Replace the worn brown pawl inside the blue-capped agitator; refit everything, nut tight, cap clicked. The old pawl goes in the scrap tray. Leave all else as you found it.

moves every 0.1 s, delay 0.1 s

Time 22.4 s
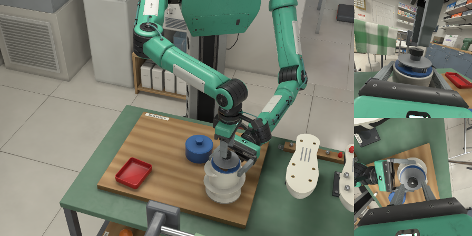C541 R535746498500600500454500411046e474688569 L534761497436499423423500564098e615764621

R500504502
R500510502
R500512502
R500511501
R500506501
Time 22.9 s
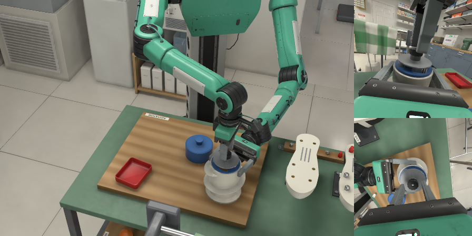C541 R535750498500600500454500411046e474690569 L534761497436499423423500564098e615764621

hold
hold
hold
hold
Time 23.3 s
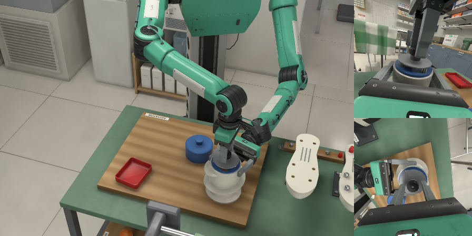C541 R535752498500600500454500411046e475691569 L534761497436499423423500564098e615764621

R499499502500500500460
R500499502500500500460
R500499501500500500468
hold
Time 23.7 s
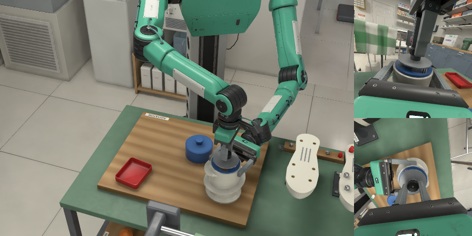C541 R535751498500600500454500411031e475691569 L534761497436499423423500564098e615764621

R500499501500487500500
R500499501500464500500
R500499501500448500500
R500499501499443500500
